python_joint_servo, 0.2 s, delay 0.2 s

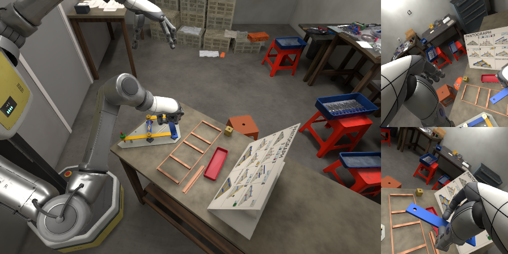R joints 51 42 -38 120 36 -94 63, 669 -152 296, 9 9 -99, 100 1 9, 5, tips 17 36 123, 19 67 124, 7 49 68, -11 47 60. L joints 111 42 -70 80 -100 89 -118, 643 -7 517, 0 0 -100, -100 0 0, 104, tips 9 10 133, 25 -112 135, 6 -113 135, -11 -113 131. Torso joints 722. Base. Camera 631 -642 822, 15 64 -75, 98 -20 3
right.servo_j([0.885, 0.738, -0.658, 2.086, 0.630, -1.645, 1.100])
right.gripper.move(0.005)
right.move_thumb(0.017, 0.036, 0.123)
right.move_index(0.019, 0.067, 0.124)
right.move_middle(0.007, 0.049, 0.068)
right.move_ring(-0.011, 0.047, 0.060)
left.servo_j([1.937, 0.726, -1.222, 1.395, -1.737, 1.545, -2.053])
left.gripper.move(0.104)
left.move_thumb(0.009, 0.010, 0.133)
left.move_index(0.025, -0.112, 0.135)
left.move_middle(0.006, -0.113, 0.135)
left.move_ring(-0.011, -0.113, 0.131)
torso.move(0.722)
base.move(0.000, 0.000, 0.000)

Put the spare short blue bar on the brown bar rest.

right.servo_j([0.884, 0.739, -0.657, 2.086, 0.632, -1.645, 1.100])
right.gripper.move(0.000)
right.move_thumb(0.017, 0.044, 0.120)
right.move_index(0.020, 0.059, 0.120)
left.servo_j([1.937, 0.725, -1.223, 1.394, -1.737, 1.545, -2.052])
base.move(-0.004, 0.020, -0.029)
